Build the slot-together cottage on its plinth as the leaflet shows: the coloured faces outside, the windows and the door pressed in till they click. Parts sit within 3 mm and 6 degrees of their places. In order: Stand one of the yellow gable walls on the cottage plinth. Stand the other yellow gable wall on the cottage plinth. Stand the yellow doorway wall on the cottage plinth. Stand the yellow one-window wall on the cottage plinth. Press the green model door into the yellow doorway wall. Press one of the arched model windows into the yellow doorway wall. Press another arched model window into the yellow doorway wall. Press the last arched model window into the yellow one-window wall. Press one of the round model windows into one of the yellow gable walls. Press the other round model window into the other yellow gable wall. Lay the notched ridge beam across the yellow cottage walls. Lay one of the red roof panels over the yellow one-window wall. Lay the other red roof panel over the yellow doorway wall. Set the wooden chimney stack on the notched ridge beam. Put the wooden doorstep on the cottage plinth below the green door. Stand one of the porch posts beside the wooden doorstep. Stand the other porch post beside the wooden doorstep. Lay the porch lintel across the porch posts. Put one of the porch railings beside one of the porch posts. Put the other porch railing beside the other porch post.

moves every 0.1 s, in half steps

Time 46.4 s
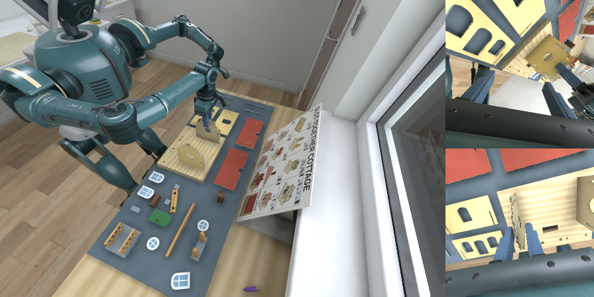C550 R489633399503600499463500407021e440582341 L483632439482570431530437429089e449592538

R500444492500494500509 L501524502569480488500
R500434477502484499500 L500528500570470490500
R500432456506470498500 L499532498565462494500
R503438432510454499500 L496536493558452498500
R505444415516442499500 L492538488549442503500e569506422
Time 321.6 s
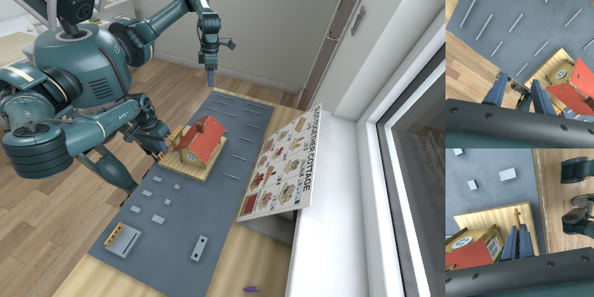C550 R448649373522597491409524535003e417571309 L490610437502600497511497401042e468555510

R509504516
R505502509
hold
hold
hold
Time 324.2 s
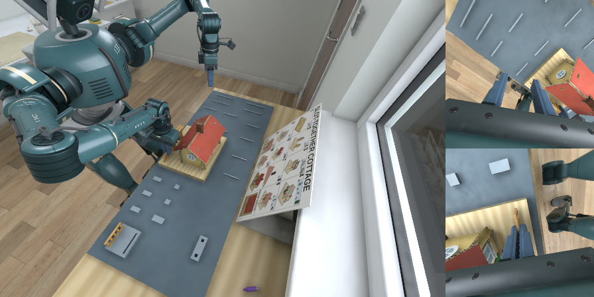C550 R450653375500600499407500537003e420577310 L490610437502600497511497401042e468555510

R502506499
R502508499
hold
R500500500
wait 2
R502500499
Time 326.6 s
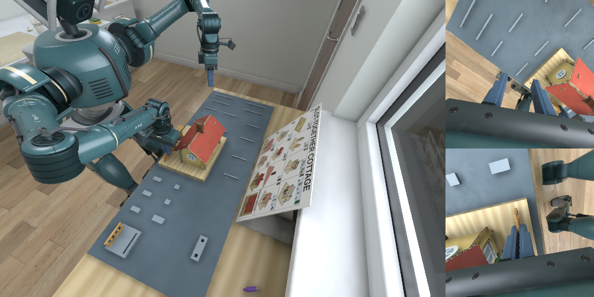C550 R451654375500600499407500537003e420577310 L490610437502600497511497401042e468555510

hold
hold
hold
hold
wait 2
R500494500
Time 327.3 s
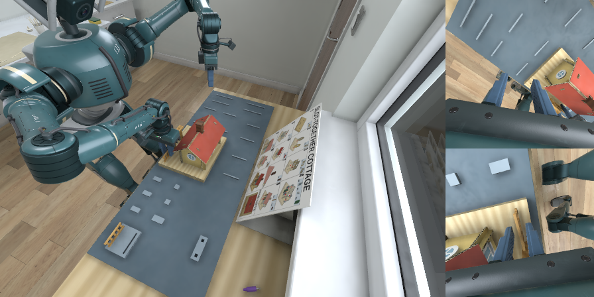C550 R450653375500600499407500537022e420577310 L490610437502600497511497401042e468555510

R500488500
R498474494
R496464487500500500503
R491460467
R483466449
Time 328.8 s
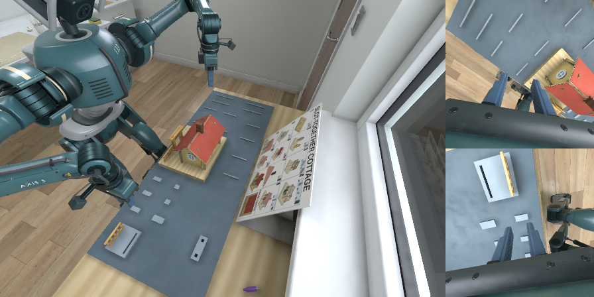C550 R430644315500600501407500536025e362581288 L490610437502600497511497401042e468555510

R467500401
R472502417
R480500439
R488500460499500498500
R494500479
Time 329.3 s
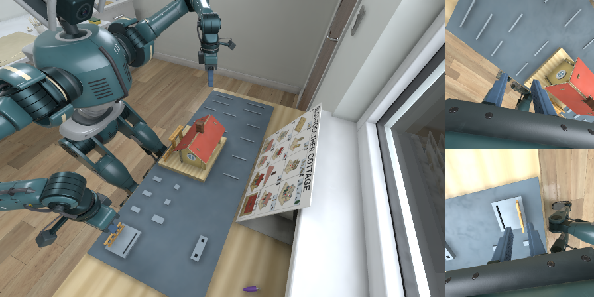C550 R424644297501600501407501536025e350585290 L490610437502600497511497401042e468555510

hold
hold
hold
hold
R500514500499502502500
R498528501
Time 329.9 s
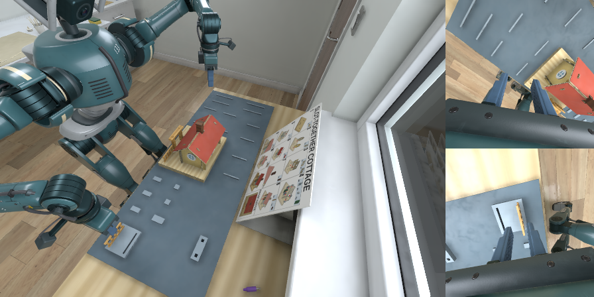C550 R424646297500600500407500536025e349585290 L490610437502600497511497401042e468555510

R498542501
R499546502
R498542501
R498532501
R500520500
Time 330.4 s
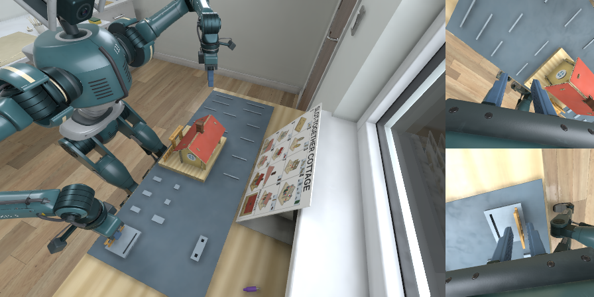C550 R424656297500600500407500536025e350586289 L490610437502600497511497401042e468555510

R500510500
R500504500
hold
R500500500
R500500500500502500475
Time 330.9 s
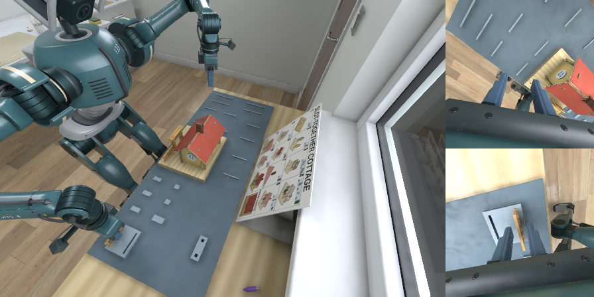C550 R424657297500600500407500537025e350586289 L490610437502600497511497401042e468555510

hold
hold
hold
hold
hold
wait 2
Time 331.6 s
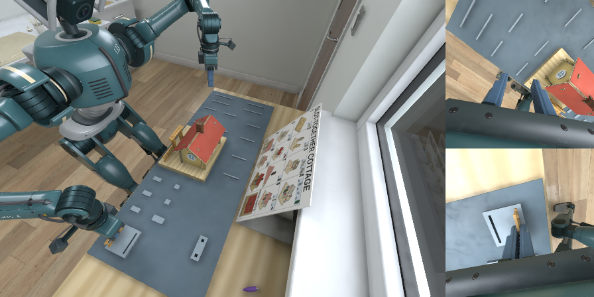C550 R424657297500600500407500537003e350587289 L490610437502600497511497401042e468555510

R500492500
R502484499
R506474500498498499500
R514466498495494497500
R537458491488486489500
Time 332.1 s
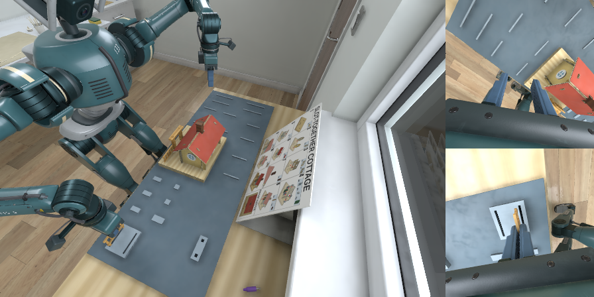C550 R426651297502600497406502534003e351586289 L490610437502600497511497401042e468555510

R561458487482476482500
R589460483471466473500e534478496
R610460483465456466500
R622456490460450464500
R625454499460448462500
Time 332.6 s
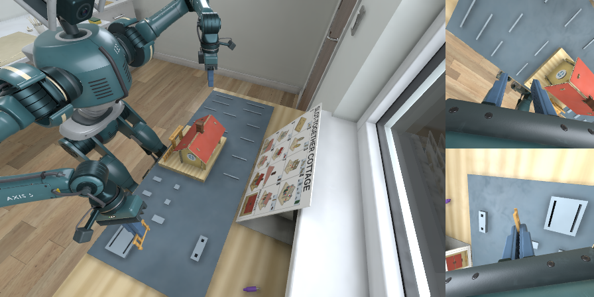C550 R452640293533591476405532494003e360581288 L490610437502600497511497401042e468555510

R622448513460446462500
R618444526460444464500
R614438540459442466500
R607436553459442466500e547486505
R596438566460442468500e541484505
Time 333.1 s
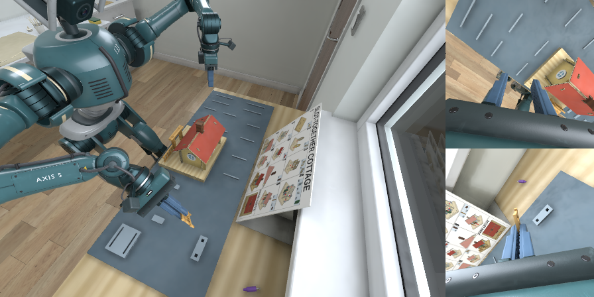C550 R482624303571566474436545437003e372579288 L490610437502600497511497401042e468555510

R589438578460440468500
R580440589458440470500
R570442598458440470500
R558444608460440470500
R547450613461440472500
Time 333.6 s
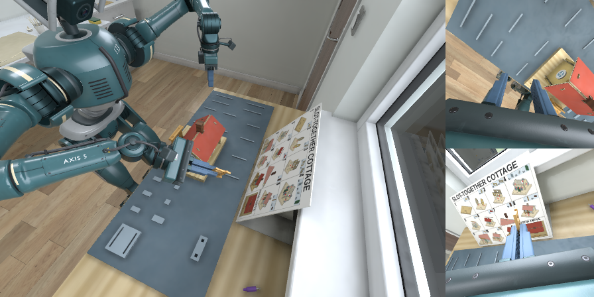C550 R500609328592538501491524403003e384576290 L490610437502600497511497401042e468555510

R535456621459440472500
R524460626458440470500
R512468630458440470500
R502476629458440470500
R490484630458440470500
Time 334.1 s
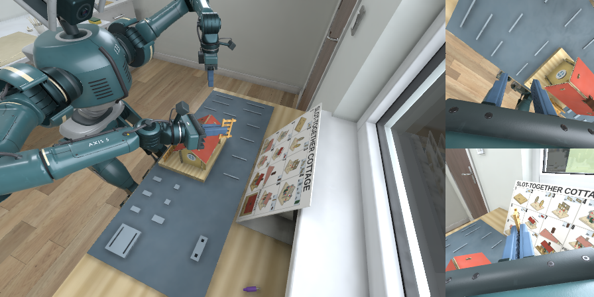C550 R505600361589522540544481412003e395575294 L490610437502600497511497401042e468555510

R479490631458440470500
R468498628458440470500
R458506622458438470500
R450516616458438470500
R444522608458438470500
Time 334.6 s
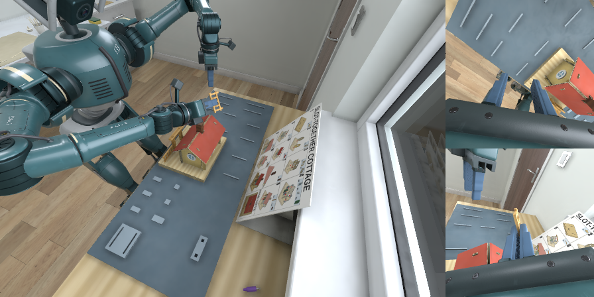C550 R495602394561524575570440462003e407572301 L490610437502600497511497401042e468555510

R437528599458438468500
R432536590458438468500
R431544580458438468500
R430548568458438468500
R431552557460440468500e539474547
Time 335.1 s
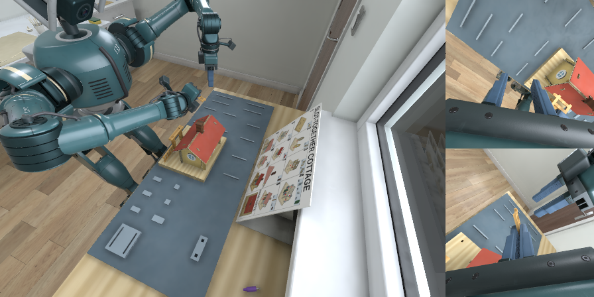C550 R479611414527542587555419521003e417568310 L490610437502600497511497401042e468555510

R432556547460438468500
R435560535458438468500
R443560525457438467500
R448560515459440466500
R456558506459440466500e527464563
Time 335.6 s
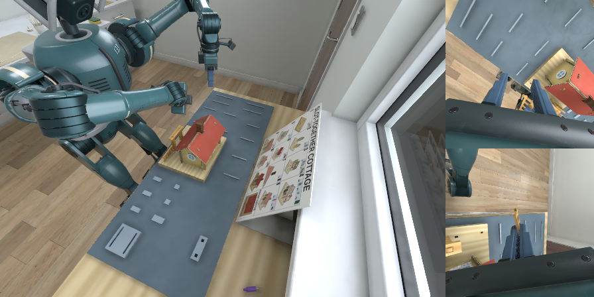C550 R461628422496572570498430572003e426561323 L490610437502600497511497401042e468555510

R465558500458440468500e526472561
R473554493455440467500e524478562
R482550488457440467500e520482561
R493544483457440465500e518482562
R503538480455442465500
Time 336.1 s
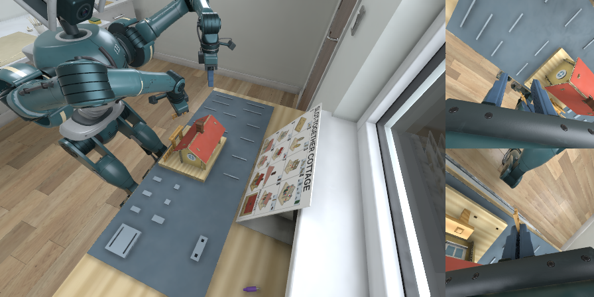C550 R457641419493595532440471574003e432555340 L490610437502600497511497401042e468555510

R512530482454444463500
R517528480455446465500e505474576
R524526481457450465500e510498557
R526522480464460469500e512510540
R520518484472470477500e506504536
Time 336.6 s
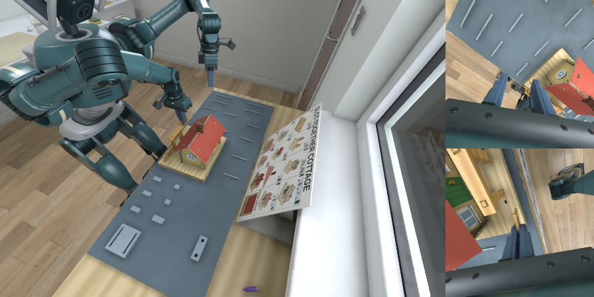C550 R462648414516599496411516543003e435551356 L490610437502600497511497401042e468555510

R512514484481480485500e502500522
R506510486490490493500e503506503
R500506485497496497500e504510486
R497504484e504512478
hold
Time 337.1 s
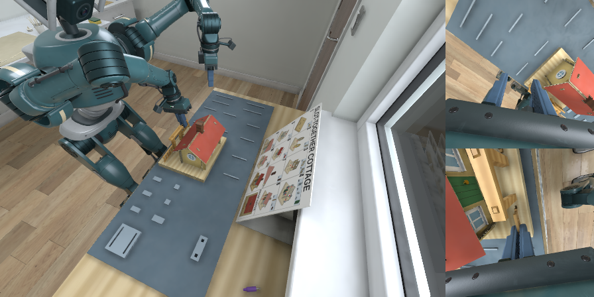C550 R463650410522597491409524535003e436553356 L490610437502600497511497401042e468554510

R499502496
hold
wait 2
Re508522483
Re514546469
Re516558462
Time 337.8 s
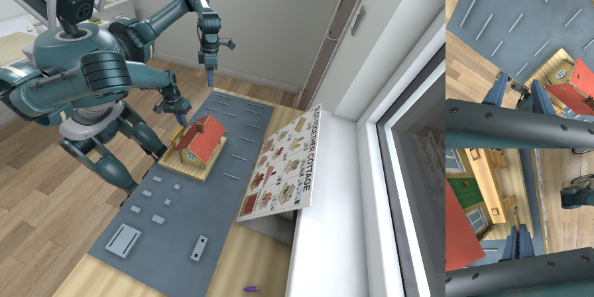C550 R463650410522597491409524535003e437558352 L490610437502600497511497401042e468555510

Re515562465
R501500498e512560469
Re507542479
hold
hold
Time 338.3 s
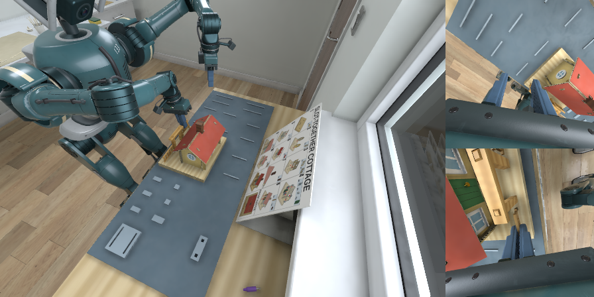C550 R463650410522597491409524535003e439570346 L490610437502600497511497401042e468555510

hold
hold
R502502499498502501500
R504504499
R502506499
R500508500
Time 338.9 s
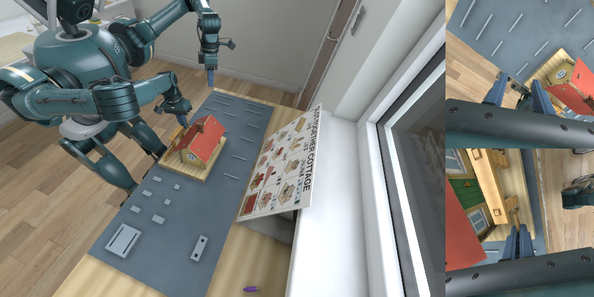C550 R463651410522597490410524535003e440570346 L490610437502600497511497401042e468555510

R498506501
R498504501
R496502501
R496502501503500503500
R498500501505500511500
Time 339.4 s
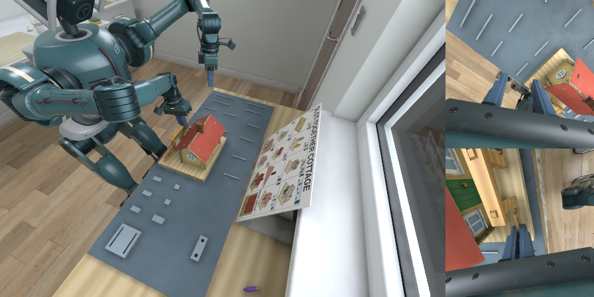C550 R463652410522597490410524535003e440570346 L490610437502600497511497401042e468555510

R500500500507500519500
R502500499509500523500
R502502501508500521500
R502502501507500517500
R499500504508500512500e503568482
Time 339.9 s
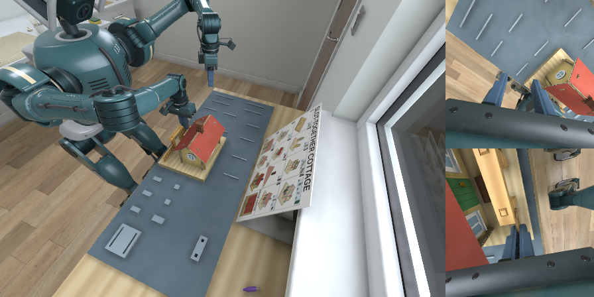C550 R464652410505600496407506536003e440575343 L490610437502600497511497401042e468555510

R502500499507504510500e497634468 Le498496501
R504502491504506507500e493618477
R505504488e492560488
hold
hold
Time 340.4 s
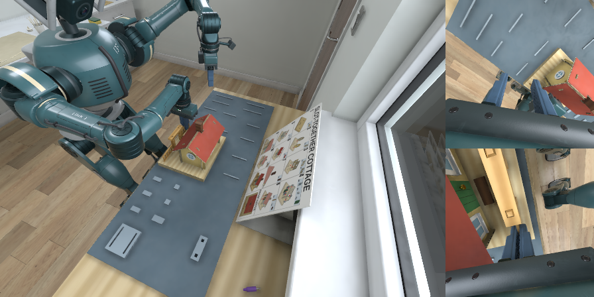C550 R464652410500600500408500538003e439595339 L490610437502600497511497401042e468554510

hold
hold
R503500497493500490500
R505498496490498480500
R503496497489496476500
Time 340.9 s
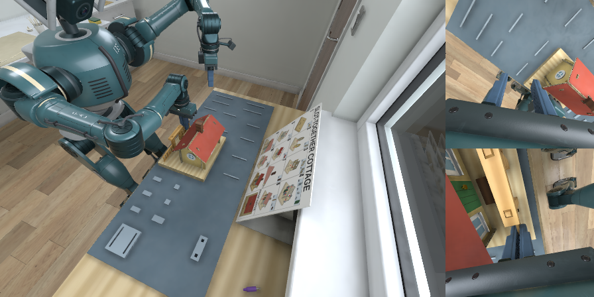C550 R464651409507600496408507538003e439593339 L490610437502600497511497401042e468554510

R498496501490498480500
R496494501492500479500
R496496501493500481500
R498496501495500489500
hold
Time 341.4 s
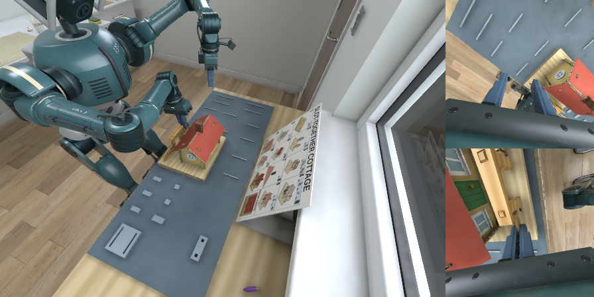C550 R463650409522597490410524536003e440590341 L490610437502600497511497401042e468554510

hold
hold
R499502502
R495504506502498499500
R493504506
R495506504500498500500
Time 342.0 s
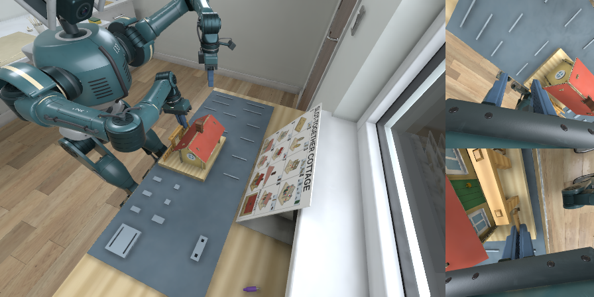C550 R463651410523597490410525535003e440590341 L490610437502600497511497401042e468554510

R499506502
R500506500
R500504500
R496502501
R496502501501500504500
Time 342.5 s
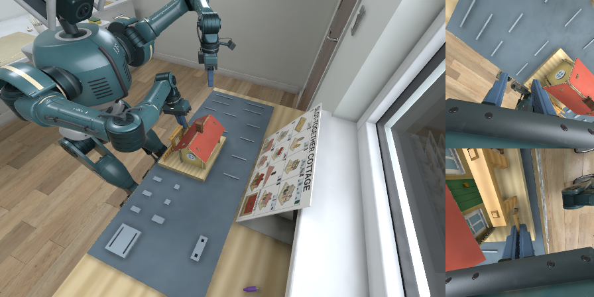C550 R463652411523597490410525535003e440590342 L490610437502600497511497401042e468554510

R498502501505500511500
R502502499507500519500
R502502499507500519500
R502502499506500515500
R502502499505500511500
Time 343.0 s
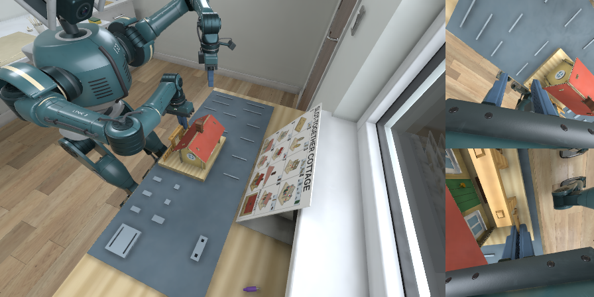C550 R463652410511599495407512536003e440592340 L490610437502600497511497401042e468554510

R502502499503500510500
R502504499502500508500
R502506499502500506500
R502508499
R502508499501500502500
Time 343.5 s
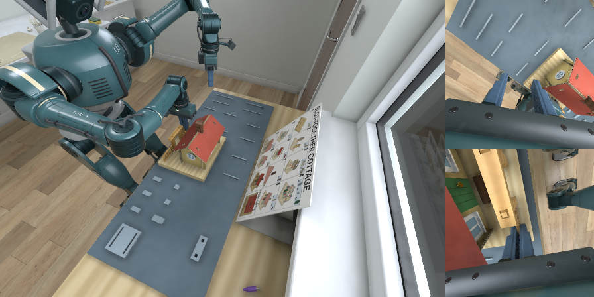C550 R463653410505600497407506536003e439594340 L490610437502600497511497401042e468554510

R502506499501500502500
R502504499
R500504500
R500506500
hold
hold
R500500500
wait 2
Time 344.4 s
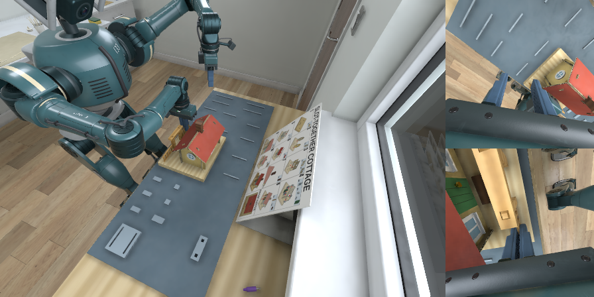C550 R464654410504600498407505536003e439594340 L490610437502600497511497401042e468554510

hold
R500500500500500500519
hold
hold
hold
hold
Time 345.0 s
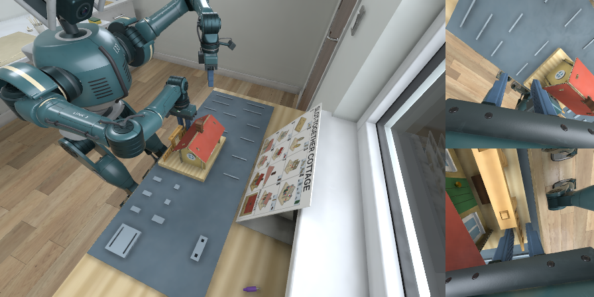C550 R463654410504600498407505536022e439594340 L490610437502600497511497401042e468554510

hold
hold
R498494501
R496484501
R490462501500504500500
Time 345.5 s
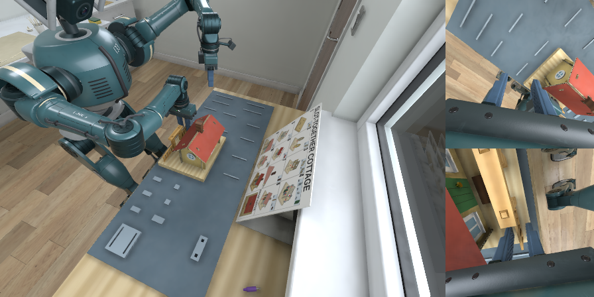C550 R463652410504600498407505536022e439594340 L490610437502600497511497401042e468554510

R481444499502512499500
R474434495502524499500
R469436488502536501500
R469448478504552499500
R466466468504564499500
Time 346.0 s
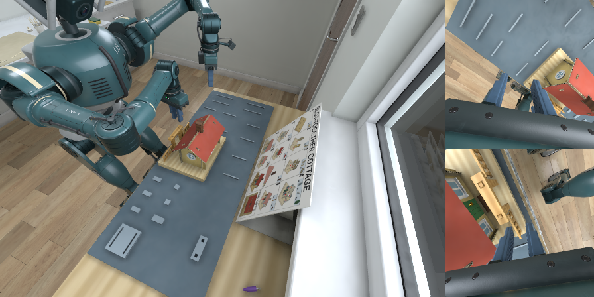C550 R457637408504600499420504559022e438586335 L490610437502600497511497401042e468554510

R466482462504572499500
R468492461504576499500
R468498461505578496500
R467500459503580497500
R467500459503580497500
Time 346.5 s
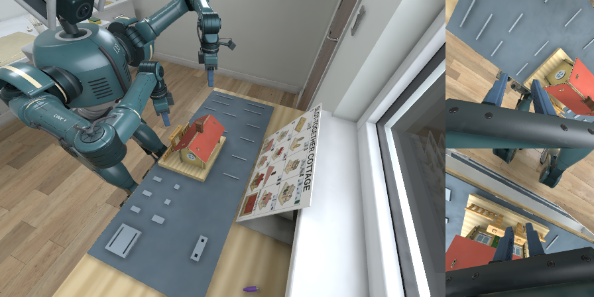C550 R449635399507600499469503595022e432585324 L490610437502600497511497401042e468554510

R470498461503576495500
R473498464501568496500
R477498469501556498500
R483500478499540498500
R488500487499526498500
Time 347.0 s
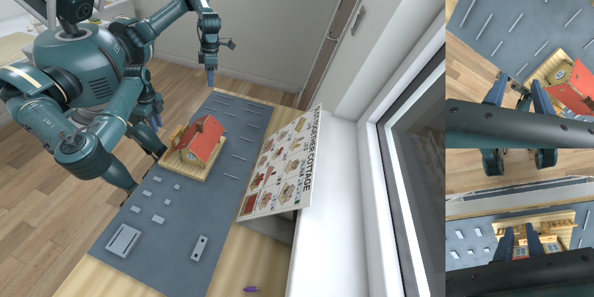C550 R441634389509599496531501595022e427585317 L490610437502600497511497401042e468554510

hold
R499500498500504500500
R500500500
hold
hold
